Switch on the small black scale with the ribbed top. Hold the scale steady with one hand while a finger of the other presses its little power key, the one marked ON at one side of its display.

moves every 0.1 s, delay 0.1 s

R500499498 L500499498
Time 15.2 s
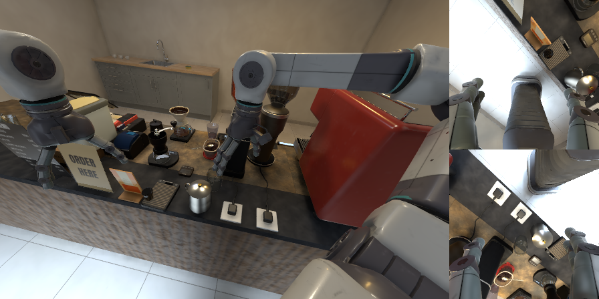C537 R518571338500600500418500442126t500425646i512574647m488574647e608507312 L422572321500600500582500558126t500575645i512426647m488426647e387522234

R496500500501499500500 L501501503500502500500
R489503503501498499500 L504504512501505501500
R482508508503496498500 L507509523502510501500
R478513513504495498500 L509513531502514502500
R476516519506494498500 L510517536502517502500
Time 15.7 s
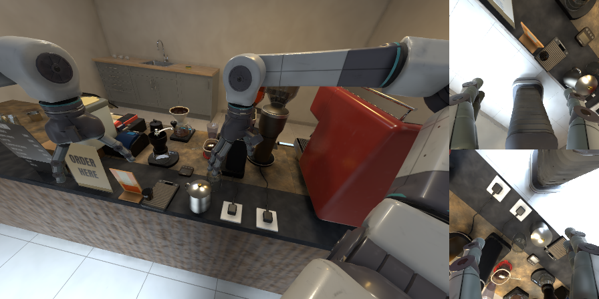C537 R512575342502600503421504438126t500425646i512574647m488574647e600501315 L425576330499600501588501547126t500575645i512426647m488426647e391524242

R477517523507493498500 L510518537502518502500
R480518527508491498500e471499519 L509519535503519502500
R481520529509490498500e475508524 L508520534503519502500
R482522533509490499500e478516527 L508522533503519503500
R481524536510490500500e478516525 L508525531503519502500
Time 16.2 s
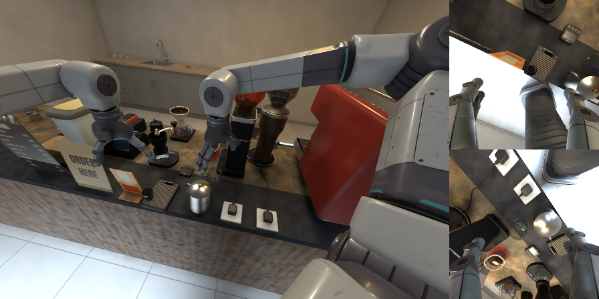C537 R501585357505598517432516428126t500425646i512574647m488574647e586502324 L429587349496600505599503515126t500575645i512426647m488426647e403532256

R481526538510489501500e479516522 L508527527503519501500
R479526537510488501500e480519522 L509529524503517501500
R476528537509487503500e480521522 L511532519503516501500
R473529535508487504500e479522521 L512534514503513500500
R469528531506487506500e481527522 L514535508503510499500
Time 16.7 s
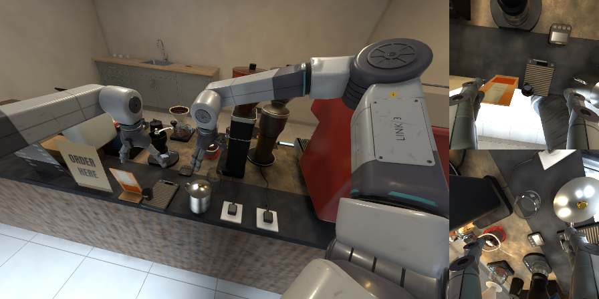C537 R489600377497595532448525419126t500425646i512574647m488574647e576511334 L435603361497599510599504486126t500575645i512426647m488426647e412542264

R464528526504487507500e481529521 L516537502503508498500
R463526521502488508500e479526518 L516534497503505497500
R464523514501489508500e478522514 L516532492502502497500
R467517508500491508500e481519511 L514525491502500497500
R475512503499493506500e486518509 L511519492502499498500
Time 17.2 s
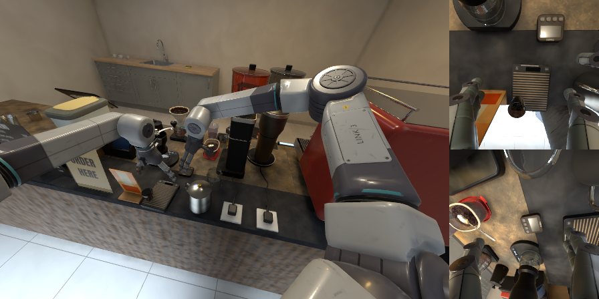C537 R470614387479593532462522410126t500425646i512574647m488574647e566523342 L443621361502599514598501478126t500575645i512426647m488426647e410550264

R485506501499496504500 L506509494
hold
L501499497
R500498498
hold
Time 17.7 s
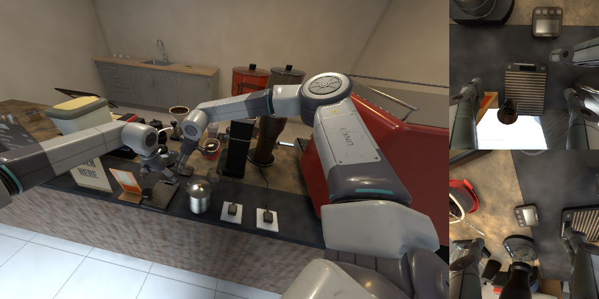C537 R466616387475592530464520409126t500425646i512574647m488574647e564525344 L445624360503599515598500479126t500575645i512426647m488426647e409551264

hold
hold
R500497498 L500497498
L500497497
R500497497
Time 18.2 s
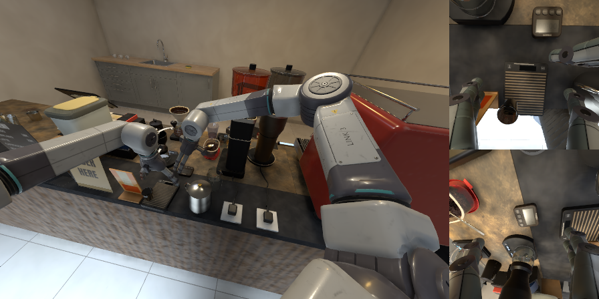C537 R466615387475592530464520409126t500425646i512574647m488574647e564525344 L445624359503599515598500479126t500575645i512426647m488426647e409551263

hold
hold
R498503498 L500509499t500497500i500503500m500503500
R496509496 L501520499t500492500i500509500m500509500
R495514495 L501528499t500488500i500512500m500512500
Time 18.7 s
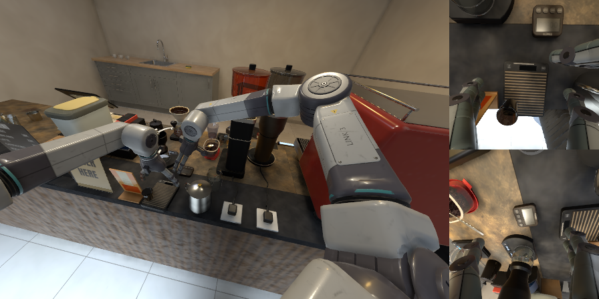C537 R466617387475592530464520409126t500425646i512574647m488574647e563526344 L445628360503599515598500479124t500571646i512430647m488430647e410553264

R494515494 L501528500t500489500i500511500m500511500
R494515494 L500524500t500497500i500499500m500499500
R494513494 L500517500t500498501i500502501m500502501
R495511495 L500510499t500502500i500503500m500503500
R496509496 L501506498t500500499i500504499m500504499
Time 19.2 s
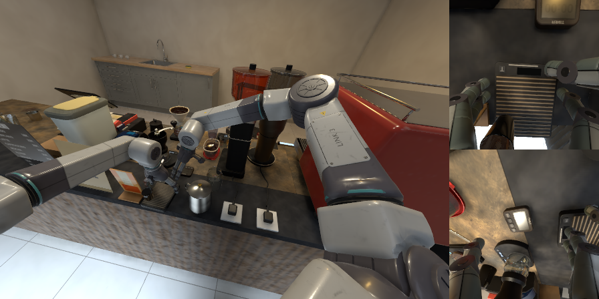C537 R463625384475592530464520409126t500425646i512574647m488574647e558527345 L445639360503599515598500479108t500564646i512439647m488439647e412559265

R497507496 L500502498500499500500t500503499i500503499m500503499
R498505497 L500500499t500496500i500499500m500499500
Lt500491502i500503502m500504502
Lt500486502i500507502m500507502
R500498498 Lt500489502
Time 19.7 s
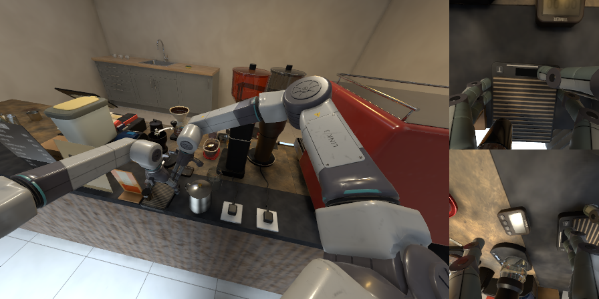C537 R462628384475592530464520409126t500425646i512574647m488574647e556528345 L446640360503599514598500480104t500561646i512440647m488440647e412560265

L499499498t500489501i500509501m500509501
R499499499 Lt500489501
R500504499
R501509499
R501510499
R500508499
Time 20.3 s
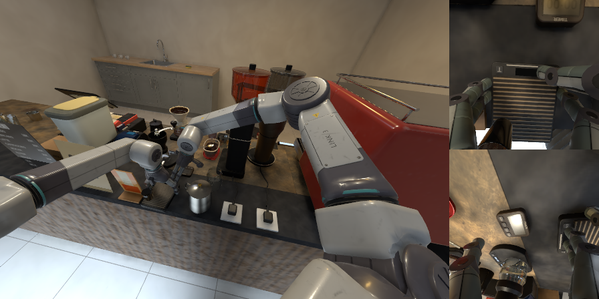C537 R462631384475592530464520409126t500425646i512574647m488574647e555530345 L445640360503599515598500480103t500561646i512441647m488441647e412560265

R500505499
R500503499
R500498498
R501492498e501503501
R501483500
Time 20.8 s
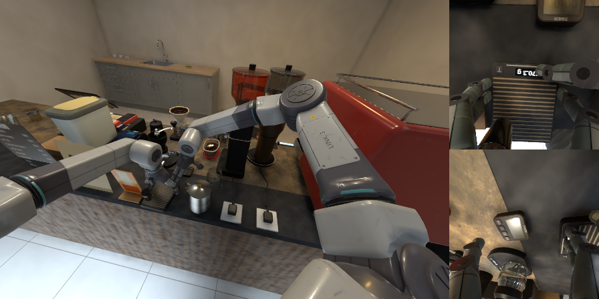C537 R462632384475592529464519409126t500425646i512574646m488574647e556530346 L445640360503599515598500480103t500561646i512441647m488441647e412560265

R503479501
R502483499
hold
hold
hold
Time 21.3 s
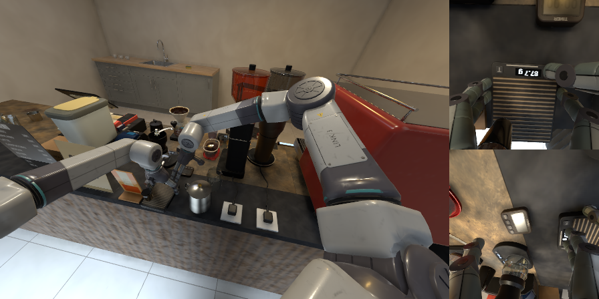C537 R463627385475592530464520409126t500425646i512574647m488574647e558528345 L445641360503599515598500480103t500561646i512441647m488441647e412560265

R503488502 L500498499t500494501i500504501m500504501
R507478504500501500500 L501498500t500500501i500500501m500500501
R509473505 L501495500t500501500i500499500m500499500
R509476504 L501491498t500502500i500499500m500499500
R508476503 L500480497t500502500i500498500m500498500
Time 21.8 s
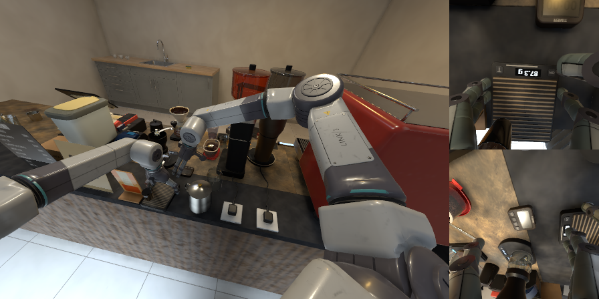C537 R466619387475592530464520409126t500425646i512574647m488574647e563525344 L446640361503599514598500480106t500563646i512439648m488439647e412559265

R508477503 L499470496t500503500i500497500m500497500
R508477503 L498457495t500508500i500491500m500491500
R507479502 L499449495t500508500i500489499m500490499
R505483501 L499449495t500508499m500492499
R504487501 L499454495
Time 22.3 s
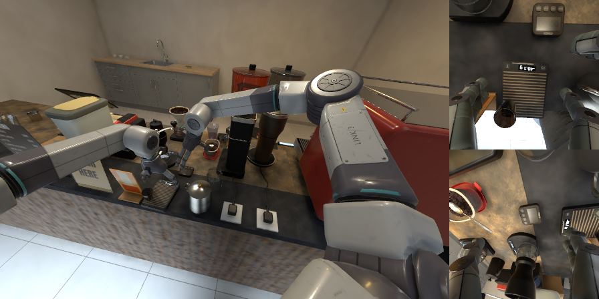C537 R469609389475592530464520409126t500425646i512574647m488574647e569522342 L445621359503599515598500480126t500572646i512428647m488429647e409549263

R503493501 L499471496m500498500
Lt500501500
hold
hold
hold
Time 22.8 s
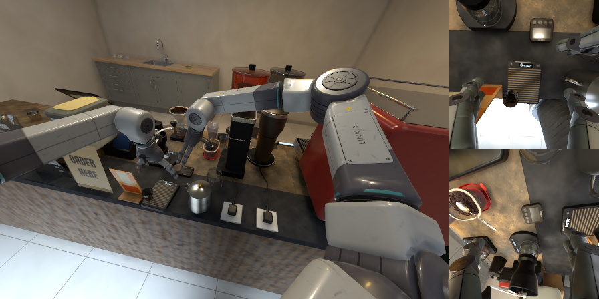C537 R470607390475592530464520409126t500425646i512574647m488574647e569522342 L445612359503599515598500480126t500575645i512426646m488426647e408546262

L500498498
hold
R500498498
hold
hold
hold
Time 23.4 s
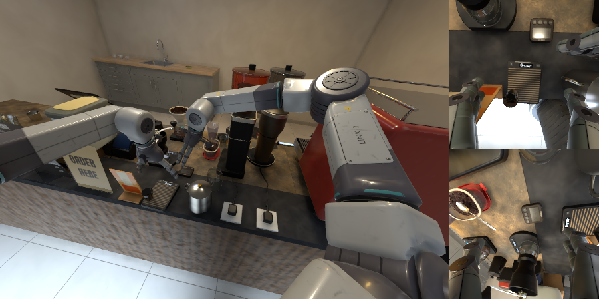C537 R470606389475592530464520409126t500425646i512574647m488574647e569522342 L445612359503599515598500480126t500575645i512426646m488426647e408546262

hold
hold
hold
hold
hold
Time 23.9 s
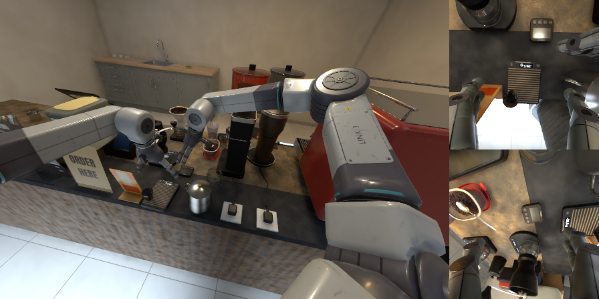C537 R470606389475592530464520409126t500425646i512574647m488574647e569522342 L445612359503599515598500480126t500575645i512426646m488426647e408546262

done
